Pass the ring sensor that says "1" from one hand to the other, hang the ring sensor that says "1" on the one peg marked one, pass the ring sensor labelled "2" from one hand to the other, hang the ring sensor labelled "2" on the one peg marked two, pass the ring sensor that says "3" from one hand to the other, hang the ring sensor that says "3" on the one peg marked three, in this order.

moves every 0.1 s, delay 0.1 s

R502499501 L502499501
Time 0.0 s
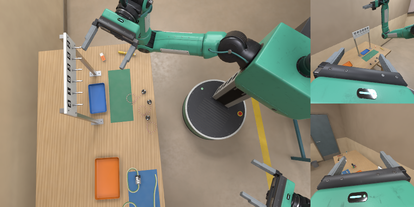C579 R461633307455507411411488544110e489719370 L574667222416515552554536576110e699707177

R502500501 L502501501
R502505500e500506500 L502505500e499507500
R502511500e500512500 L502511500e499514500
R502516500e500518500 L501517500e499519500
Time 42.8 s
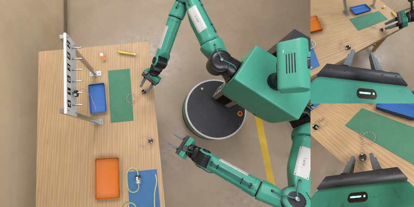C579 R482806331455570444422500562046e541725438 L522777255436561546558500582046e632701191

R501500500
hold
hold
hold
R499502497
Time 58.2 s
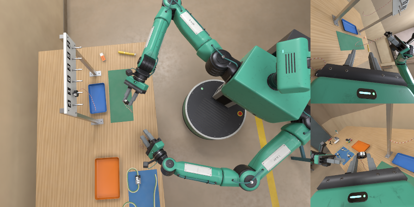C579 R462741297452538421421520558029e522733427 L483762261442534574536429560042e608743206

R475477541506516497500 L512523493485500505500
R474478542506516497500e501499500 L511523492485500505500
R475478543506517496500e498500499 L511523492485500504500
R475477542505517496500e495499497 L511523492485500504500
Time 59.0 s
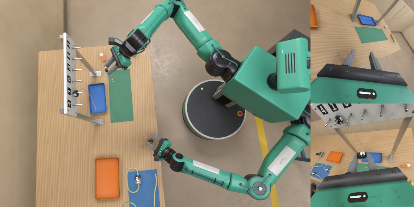C579 R439723334428556460460514591029e524731428 L491783254435554554543468584046e616737198

R476477543506516496500e484497488 L510522492485500504500e498478500
R477480536506515497500e489499492 L509525493486500504500e492469507
R477484527504512498500e482496486 L506528495486500504500e485468515
R479490516503507499500 L502530497489500503500e484482517
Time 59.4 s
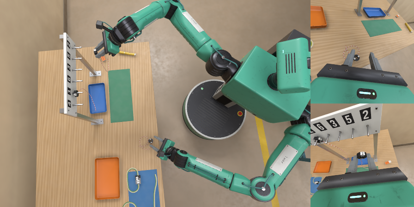C579 R429714351424563482483508598029e518728425 L495794251431560542545489589046e616727198

R483494506502503500500 L497525500494500502500
R490497500 L496518502
R497497498
hold
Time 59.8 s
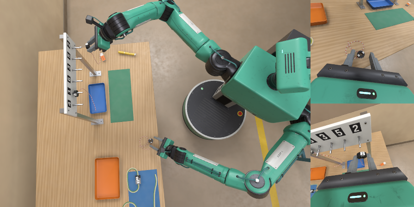C579 R421711355424565489489505599029e513728420 L494805250429561535545500589046e610725203

L502498500
hold
hold
hold
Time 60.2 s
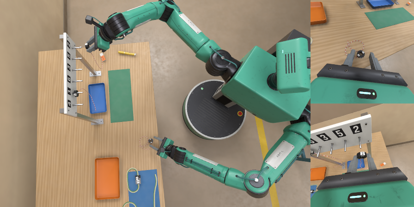C579 R421711355424564489489505599029e513728420 L494805250429561535545500589046e610725203

L501498500
hold
L501499500
hold
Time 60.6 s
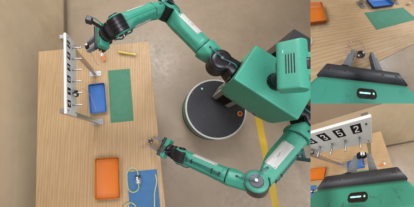C579 R421711355424564489489505599029e513728420 L494805250429561535545500589046e610725203

hold
hold
hold
hold
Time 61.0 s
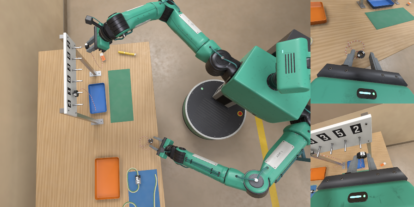C579 R421711355424564489489505599029e513728420 L494805250429561535545500589046e610725203

hold
hold
hold
hold
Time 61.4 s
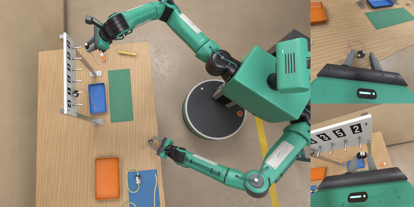C579 R421711355424564489489505599029e513728420 L494805250429561535545500589046e610725203

hold
hold
hold
hold
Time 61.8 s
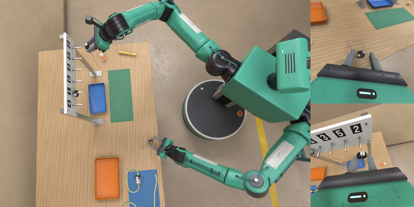C579 R421711355424564489489505599029e513728420 L494805250429561535545500589046e610725203

hold
hold
hold
hold
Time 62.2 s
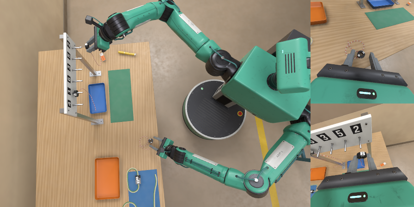C579 R421711355424564489489505599029e513728420 L494805250429561535545500589046e610725203

hold
hold
hold
hold
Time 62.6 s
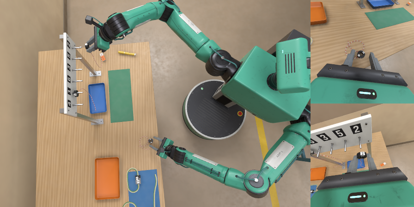C579 R421711355424564489489505599029e513728420 L494805250429561535545500589046e610725203

hold
hold
hold
R498499500500502500500 L499501501
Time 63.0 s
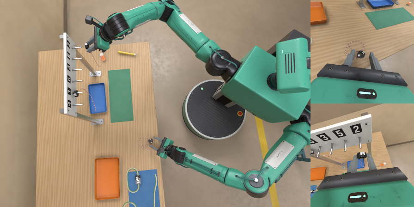C579 R421711355424564489489505599029e513728420 L494805250429561535545500589046e610725203

R493499499500503500500 L497503502
R489499498500503500500 L496506503
R486498498 L495508503
R485498499 L496508503
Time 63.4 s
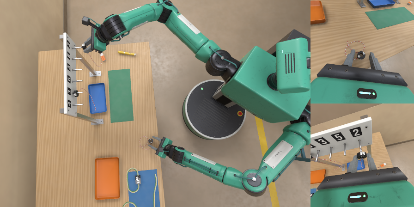C579 R416711355424565491493505600029e511728418 L492808251430562535545500589046e609728204

R485499499 L497507503
R484499499500501501500 L499506502
R485499498 L500506501
R490500498 L500505501
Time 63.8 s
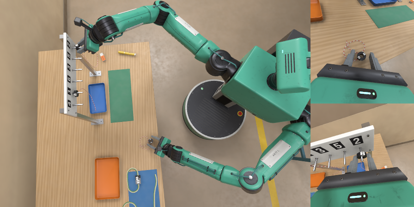C579 R409712354424564492494505600029e507728414 L490811252429561535545500589046e608732205

R494500500 L500503501
hold
L501499501
R502498500500500500513 L501499500500500500476
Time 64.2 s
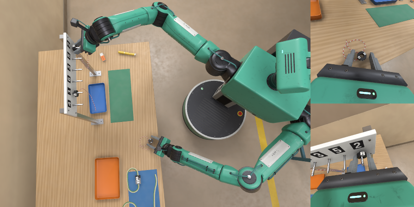C579 R406712354424564492494505600029e505728412 L490813252429561535545500589046e607734206

hold
L502499500
hold
hold
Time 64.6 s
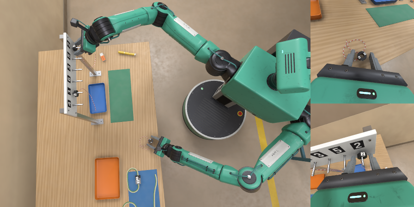C579 R406712354424564492494505600042e505728412 L490813252430561535545500589046e607735206

hold
hold
hold
hold
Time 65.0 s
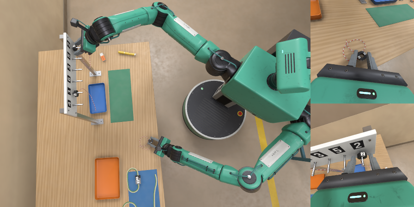C579 R406712354424564492494505600042e505728412 L490813252430562535545500589029e607735206

hold
L501498501500500501490
hold
R502498500
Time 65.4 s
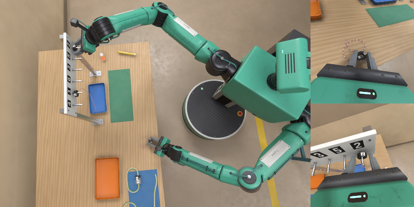C579 R406712354424564492494505600042e505728412 L490813252429561535545500589029e607735206

L502499500
hold
hold
hold
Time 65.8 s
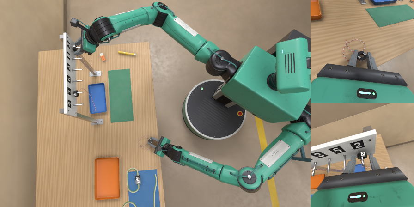C579 R406712353424564492494505600042e505728412 L490813252429561535545500589029e607735206

hold
hold
hold
hold
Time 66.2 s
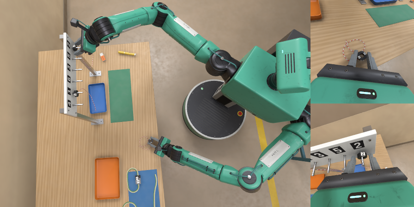C579 R406712353424564492494505600042e505728412 L490813252429561535545500589029e607735206

hold
hold
hold
R512497502 L501492500
R524495502500499500504 L501483501
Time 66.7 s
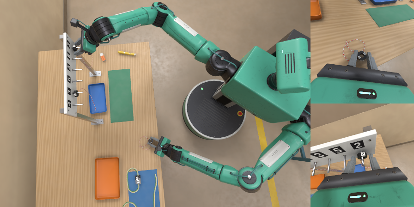C579 R406712353424564492494505600042e505728412 L490813252429561535545500589029e607735206

R535495500499498501500 L502473501503500499500
R541498495499497501500 L502467502507500498500
R540506480498492502500e517504517 L501466501510500497500
R535514466496487503500 L500468502513500496500
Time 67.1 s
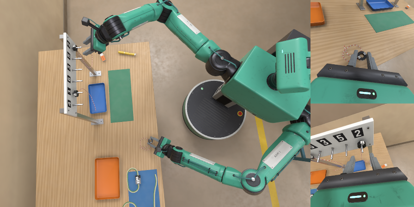C579 R419711353423563490491505599046e512727419 L490803252430560538545495589029e609731203

R532519459496484504500 L499469502514501496500
R531520458496483504500 L500469503514501496500
R532519458495483504500 L500467502514501497500
R533519458495484504500e508506507 L500468503514501497500
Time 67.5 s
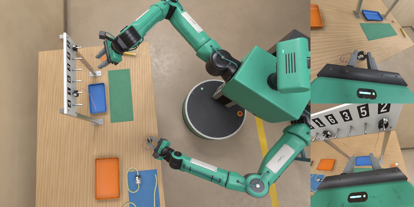C579 R433719337424558470470509595046e519729425 L489789253434556550544475586029e613735200

R533519458495484504500 L500469502514500496500
R533519458496483504500 L499471501514500496500
R534519458496483504500 L498472501514501496500e497503504
R534519458495483504500 L498473502514501496500
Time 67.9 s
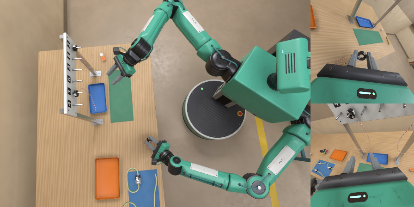C579 R447727319430551449448513584046e522730427 L489776253438548562543455578029e614738199

R533519458495483504500 L498473502514500497500
R533519459496484504500 L498475501514500497500
R534519459496484505500 L497476501514501496500
R534518459495484505500 L496477501514501496500
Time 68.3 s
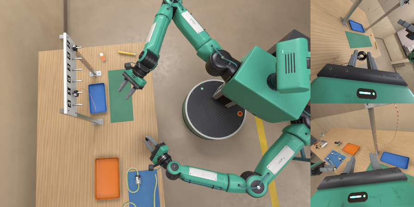C579 R461736301442543431428514568046e521731427 L487765254441538571540437567029e613740201

R534519460495483504500 L496479501514500496500
R535519460496483504500 L496479500514500496500e492513511
R535519460496484504500 L496479501514500497500
R534518459496484504500 L497481501513500497500
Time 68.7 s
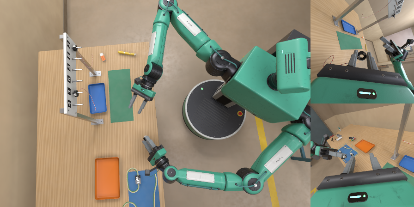C579 R475745284458535416413513548046e515730422 L485756254444526578536422552029e610743204

R528516460496486504500 L497482500512501497500
R521512462497489503500 L497484500510501497500e491508513
R511507469498494502500 L498488500508500498500
R503502479 L500491501506500499500
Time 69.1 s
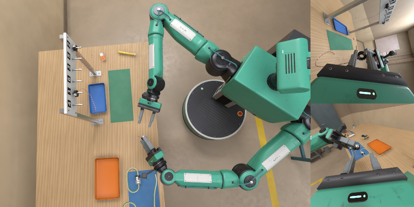C579 R487752267475528407405510529046e504731411 L483749254446515583532413537029e607746208

R500499490
L502497501501500500500
hold
hold
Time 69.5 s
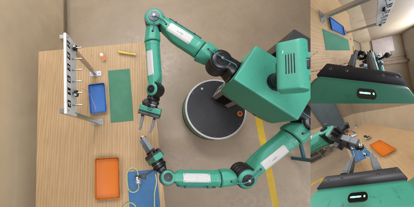C579 R487753261476527407404510527046e499731406 L482747254446511583531410532029e606747209

hold
hold
hold
R501499500
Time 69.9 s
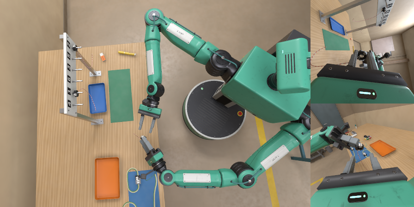C579 R487753261476527407404510527046e499731406 L482747254446511583531410532029e606747209

hold
R501499500500499500500
hold
hold
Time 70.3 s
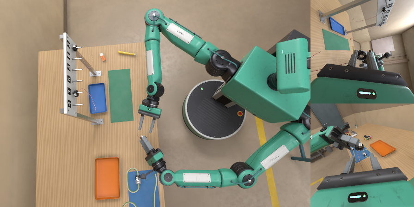C579 R487753261477527407404510527046e499731405 L482747254446511583531410532029e606747209

hold
hold
hold
hold
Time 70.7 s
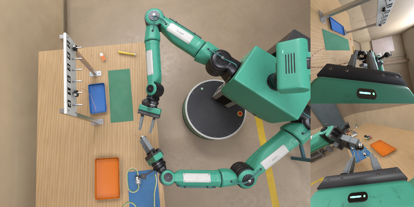C579 R487753261477527407404510526046e499731406 L482747254446511583531410532029e606747209

hold
hold
hold
hold
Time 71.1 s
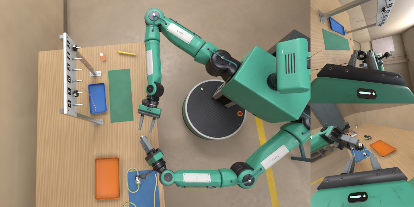C579 R487753261477527407404510526046e499731406 L482747254446511583531410532029e606747209

R502498496
R502498492
R502498487
R501498485
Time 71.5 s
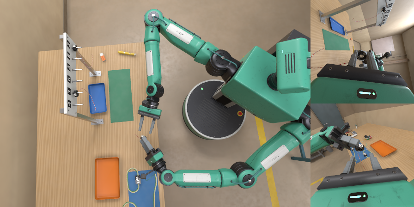C579 R487753259477527407404510526046e498731404 L482747254446511583531410532029e606747209

R500496486
R499495489
R499495492 L503498501
R500496495
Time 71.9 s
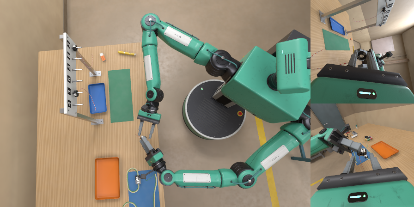C579 R486752253477527407404510526046e494731398 L482747254446511583531410532029e606747209

R501497498
hold
hold
R502499500500500500476
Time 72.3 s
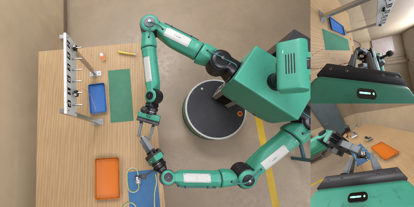C579 R486751252477527407404510526046e493731397 L483747254446511583531410532029e606747209

hold
hold
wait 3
R501498500500500500490 L502499500500500500513
hold
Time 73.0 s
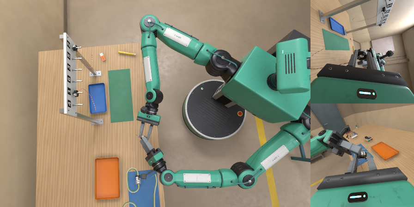C579 R486751252477527407404510526029e493731396 L483747254446511583531410532029e606747209

R502499500
hold
R502500503 L502497498
R503501508 L502495492
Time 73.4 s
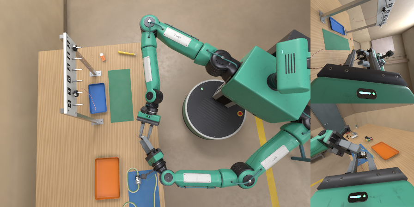C579 R486751252477527407404510526029e493731396 L483747254446511583531410532042e606747209

R497497517501504499500 L505493483
R483487530502511497500 L509492475
R473479538503516495500 L514491468500500500540
R470476540504518494500 L518491465500500500540
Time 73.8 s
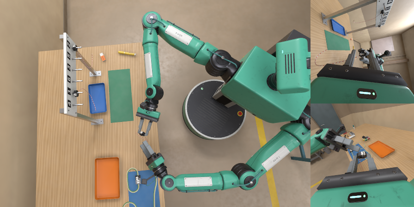C579 R482750259471529409407512534029e497731403 L484745247446511583531410532042e607746207

R470477540504518494500e515504518 L518492466500500500540
R469477540504518494500e512506515 L516494472500500500540e507502493
R469476541504518494500 L511495482500500500525
R470476540503517494500
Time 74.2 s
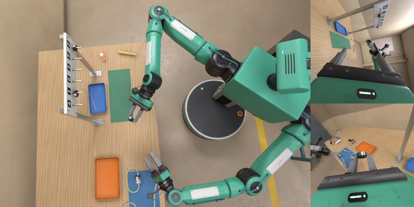C579 R469740276451538421420517558029e505733412 L490742232446511583530410532105e612745202

R470477541503517494500
R469476541504518495500
R470476541504518495500 L502499500
R471476541504518494500
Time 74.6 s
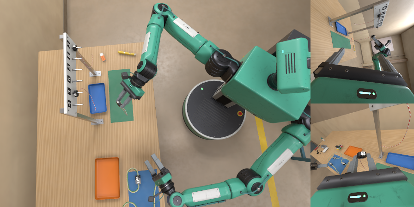C579 R455730294437546438439520577029e508733415 L491741231446511583530410532110e613746201

R471476541504518494500e494502493
R471476541504518494500
R471476541504518495500
R472477541504518495500
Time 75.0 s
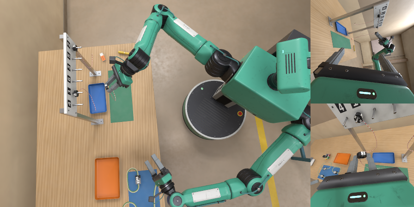C579 R442721311428556459463519591029e506733413 L491741230446511583530410532110e613746201

R473479536503516495500
R474483527503513496500
R477488516502509498500
R483494506
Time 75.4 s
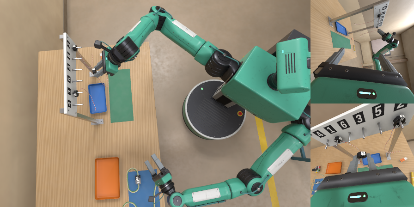C579 R429713327426563478486517597029e502731409 L491741231446511583530410532110e613746201

R490497501
R496498500
hold
hold
